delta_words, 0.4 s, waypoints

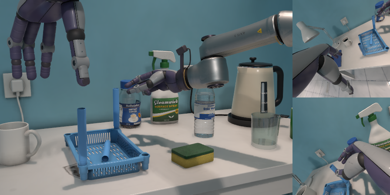R -46 145 928, -93 34 -13, -16 -5 99, 28, tips 16 29 137, 24 74 138, 5 74 138, -11 31 88. L -133 49 469, 0 100 0, 72 0 -69, 106, tips 17 12 136, 28 -115 137, 5 -116 138, -18 -116 134. Camera 310, 0 18 98, 100 1 0

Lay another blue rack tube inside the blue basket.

R left 38 down 17 near 8 tipaway 0 open 3t500500500i500502500m500502500r500500500 L right 0
